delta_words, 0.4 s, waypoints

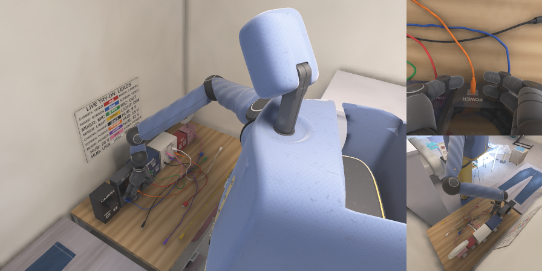R -276 1190 1035, -7 100 5, -53 1 -85, 37, tips 0 -32 160, 15 27 160, -15 29 160. Base. Camera 1234, 3 61 79, 100 -4 0

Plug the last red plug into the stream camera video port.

R right 37 up 21 near 16 ccw 15 open 5t500499498i500505500m500504500
